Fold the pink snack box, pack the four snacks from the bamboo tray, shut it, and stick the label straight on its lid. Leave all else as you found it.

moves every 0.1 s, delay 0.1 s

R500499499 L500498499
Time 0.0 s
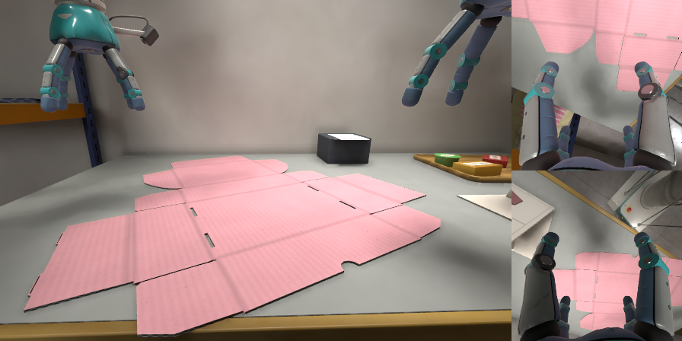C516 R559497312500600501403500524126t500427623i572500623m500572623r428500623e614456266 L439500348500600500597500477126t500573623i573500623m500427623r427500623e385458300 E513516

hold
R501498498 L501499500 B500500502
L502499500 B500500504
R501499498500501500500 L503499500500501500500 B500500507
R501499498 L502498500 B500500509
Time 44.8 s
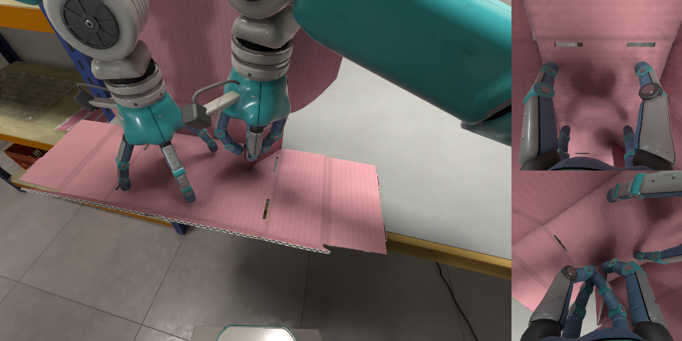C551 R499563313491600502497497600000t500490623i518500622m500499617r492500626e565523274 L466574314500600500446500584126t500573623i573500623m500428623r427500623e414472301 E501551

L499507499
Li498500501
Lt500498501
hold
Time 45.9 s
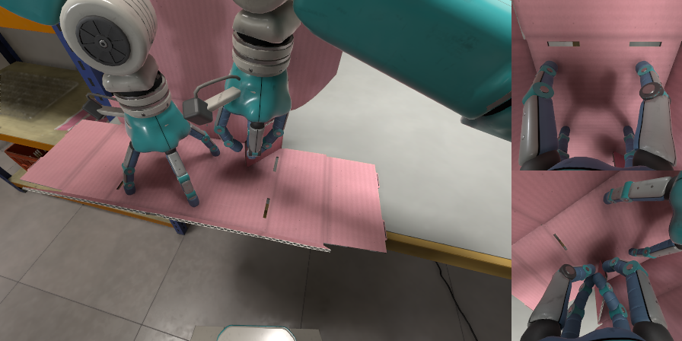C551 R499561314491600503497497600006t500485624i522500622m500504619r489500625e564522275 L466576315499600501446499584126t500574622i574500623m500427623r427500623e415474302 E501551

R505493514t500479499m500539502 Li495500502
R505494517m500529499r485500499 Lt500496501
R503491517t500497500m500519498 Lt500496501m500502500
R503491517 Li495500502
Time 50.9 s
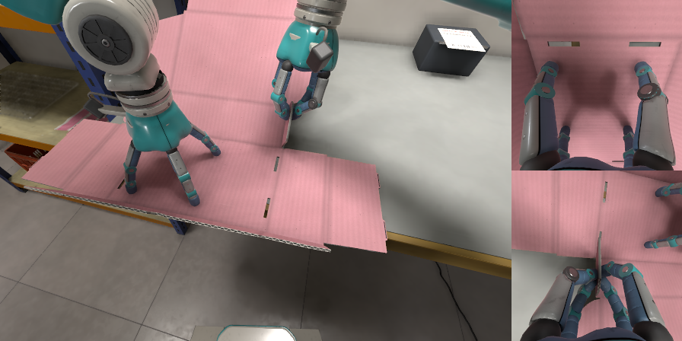C551 R515559329486597481437507578002t500496620i511500619m500511619r493500617e572510286 L466576315499600501446499584126t500573623i573500623m500427623r427500624e416474302 E501551

R489501487491509491500 Lt500494501
R489503487491511493500r511500492 L499509499
R489505488491515495500 Lm500505501
R488506489495519496500 Lt500494502
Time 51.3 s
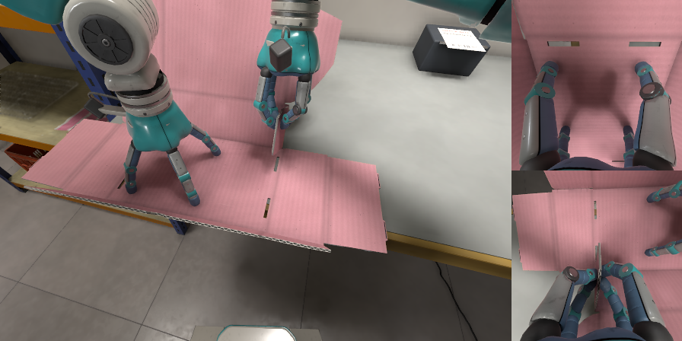C551 R510560324495595470451523584001t500495620i512500620m500510618r493500617e563508287 L466576315499600501446499584126t500573623i574500623m500427623r427500623e416474302 E501551

R487508489502522496500 Lr502500500
R487509489509522496500 Li490500504
R488509491513522495500 Li489500504m500505502
R490510492515518496500 Lt500494503
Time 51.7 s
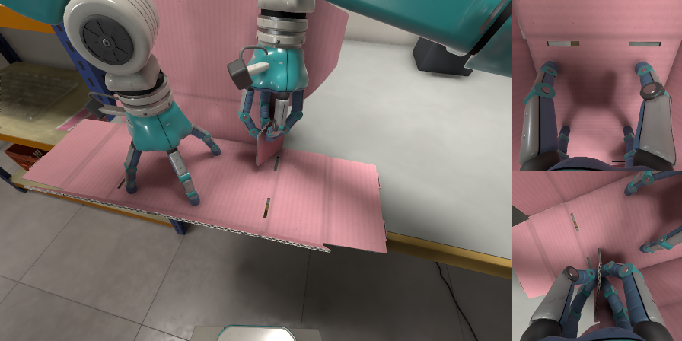C551 R505563320493598479481519596001t500496620i512500620m500510618r492500617e562513283 L466576315499600501446499584126t500573623i574500623m500427623r427500623e415474302 E501551

R493512492513510498500m500493496
R495511493508504499500t500511492i492500495
R497509496503502500500t500511493i491500495m500494496 Li489500503r502500501
R497508498
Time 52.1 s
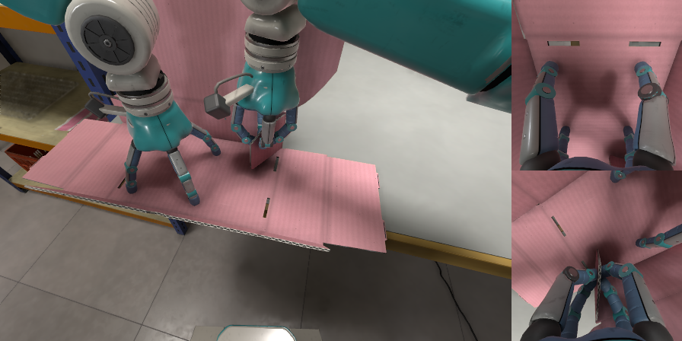C550 R503565319496600499494501600001t500496620i511500619m500510619r492500617e565518279 L466576316499600501446499584126t500573623i573500623m500427623r427500623e416474302 E501551

Li489500503
hold
R499509499t500505497i491500496m500492496r506500498 L499496499m500505503r502500502
R500513500t500516488i476500483m500476483r521500485 L498472499i489500504
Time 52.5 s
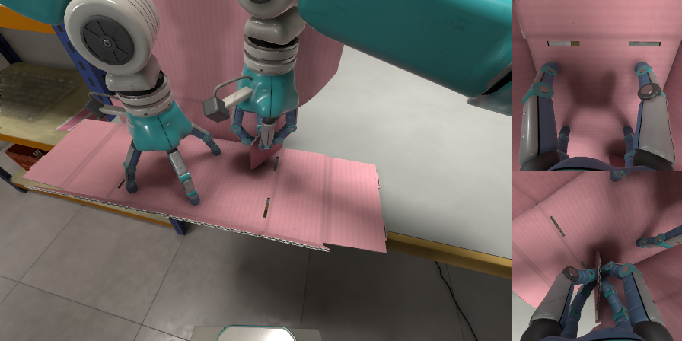C550 R503565319496600500494500600001t500496620i511500619m500510619r492500617e565519279 L466576316499600501446499584126t500572623i572500623m500428623r427500623e415474302 E501551

R501514500t500524478i466500469m500467469r531500472 L495451501i494500502m500502501r501500501
R502514499i466500468r531500470e499504497 L490443503500500498500t500503499i505500499m500498499r500500499e478457495
Re500501500 L476456507500500496500t500505498i509500497m500496498r499500499
R502514500 L459475513499500494500t500505498
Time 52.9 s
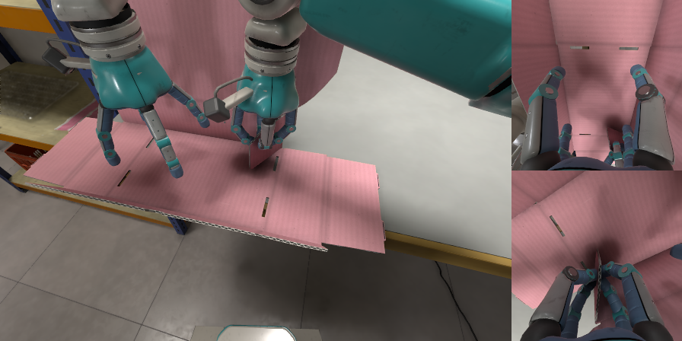C550 R503565319495600501494499600000t500496619i511500619m500509619r492500618e566519279 L463557316501600501446500584125t500569625i566500626m500430625r429500624e409461301 E501551

L446491516499500492500
L442498516500501491500
L442499517500500491500
L442499517500500492500e461502470
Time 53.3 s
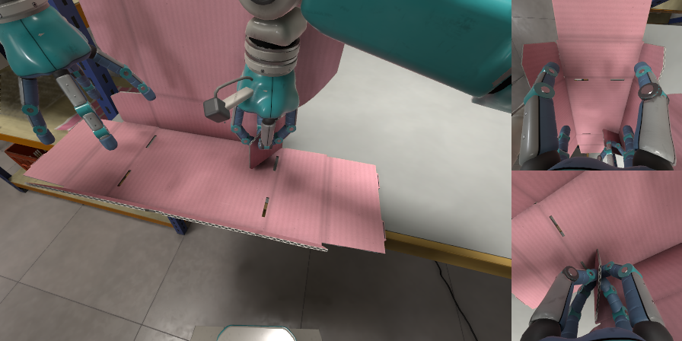C550 R503565319495600501494499600000t500496619i511500619m500509619r492500618e566519279 L441553321513599500447507584126t500572623i572500623m500428623r428500623e388457291 E501551

L443501519500500492500e470504474
L445504522500501492500
L458514528500501493500
L479528536
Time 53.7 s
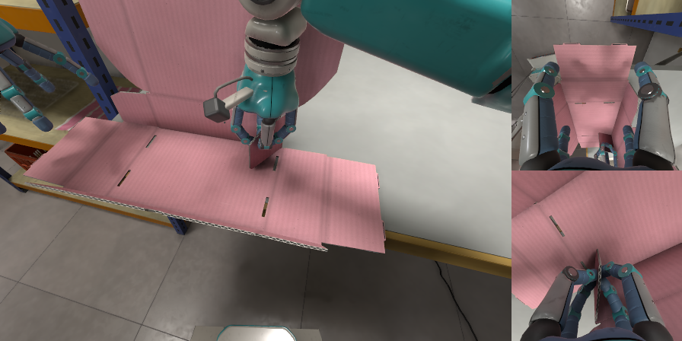C550 R503565319495600501494499600000t500496619i511500619m500509619r492500618e566519279 L417554329525597500447513584126t500573623i572500623m500427623r428500623e374459280 E501551

L505534534
L528531521500500499500
L529521497e515510512
L512509470500500500500
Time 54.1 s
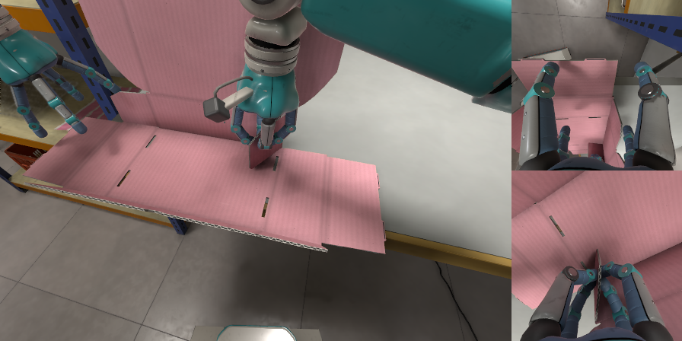C550 R503565319495600501494499600000t500496619i511500619m500509619r492500618e566519279 L422567340528596500448515584126t500573623i572500623m500427623r428500623e381473286 E501551

L503501458
L510499459
L521499468
L529500477e507490507
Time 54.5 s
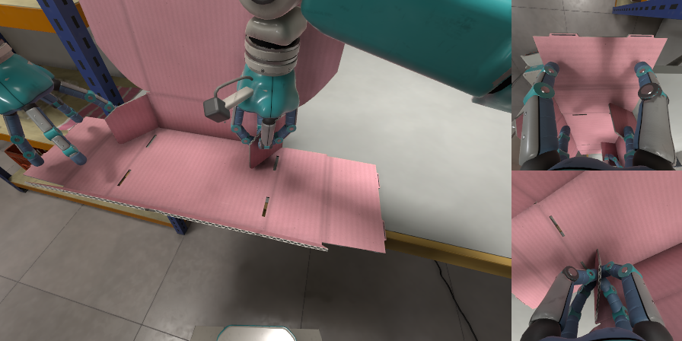C550 R503565319495600501494499600000t500496619i511500619m500509619r492500618e567519279 L426568324528596500448515584126t500573623i572500623m500427623r426500623e377468283 E501551

L534500487
L537499496
L536499506
L533500516
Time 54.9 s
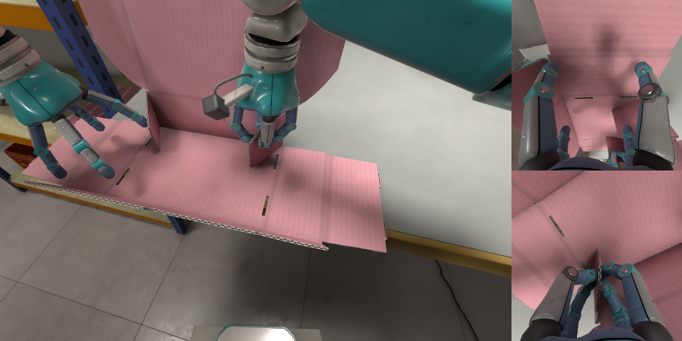C550 R503564319495600501494499600000t500496619i511500619m500509619r492500618e567518279 L440567319528596500448515584126t500573623i572500623m500427623r428500624e382465288 E501551

L525500520
L516500517r498500499
L506494510
L498483500r497500499e496487498
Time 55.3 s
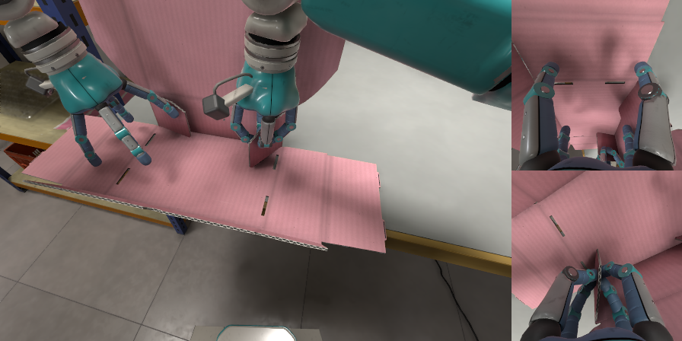C550 R503564319495600501494499600000t500496619i511500619m500509619r492500618e566518279 L450567325528596500448515584126t500573623i572500623m500427623r429500624e391468293 E501551

R502510500 L494468494e488473493
R502504500 L492454492r497500499e485467489
R502501500 L481457488504500502500r499500500
L463474480513499504500r501500500
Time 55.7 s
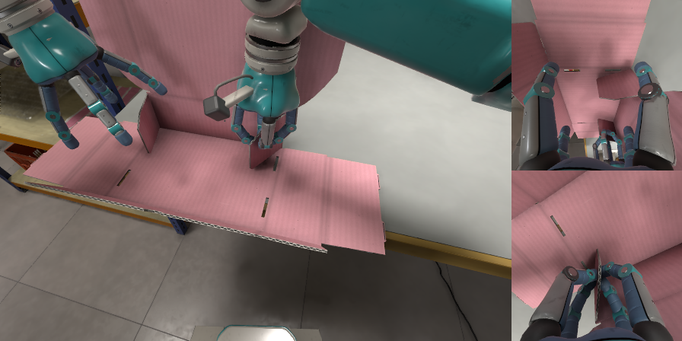C551 R503565319495600499494501600000t500496619i511500619m500509619r492500618e566518279 L447553322528596501448514584126t500573623i572500623m500427623r426500623e387459290 E501551

R501505499 L451488473519498504500
R501511499 L450492471521498503500
R501514499 L453498472519499503500
R502515499 L455508473514499503500
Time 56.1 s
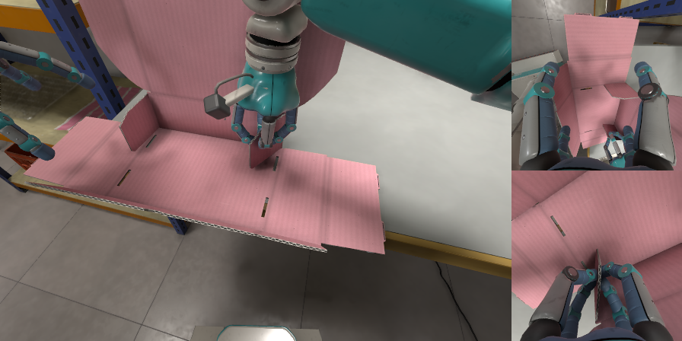C550 R503565319494600499495500600000t500496619i510500619m500509619r492500618e566518279 L427547312522594527446488583126t500573623i572500623m500427623r428500623e370450273 E501551

L465524480508499502500
L484541492504500501500
R502514500 L499539510
L507516531
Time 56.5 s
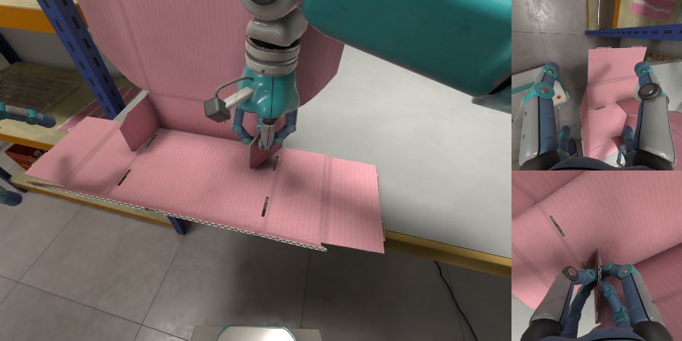C550 R503565319495600501494499600000t500496619i510500619m500509619r492500618e567519279 L416560305519591537446478581126t500573623i572500623m500427623r428500623e361458260 E501551

L512495543
L520488544
L527490536
L533492524
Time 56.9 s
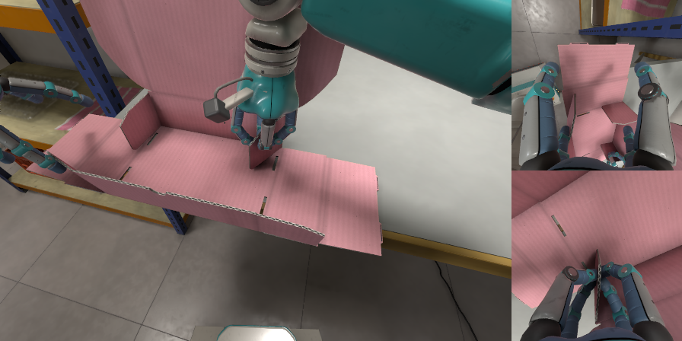C550 R503565319495600501495499600000t500496619i510500619m500509619r492500618e567519279 L422559321519591538446478581126t500573623i572500623m500427623r427500623e368460272 E501551

L537495512498500500500
L538499502495500501500e524501525
L533501496493499501500e525501523
L523503493494499501500m500497499e518499516
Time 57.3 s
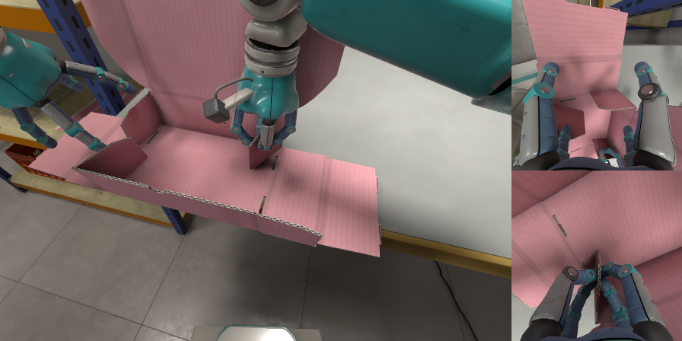C550 R503565319495600501495499600000t500496619i510500619m500509619r492500618e566519279 L437558325518592534447481582126t500573623i572500623m500429624r427500623e377460283 E501551

L509498496e508498506
L496485503501500500500
L486473507503500499500
L477464509504500499500m500498499
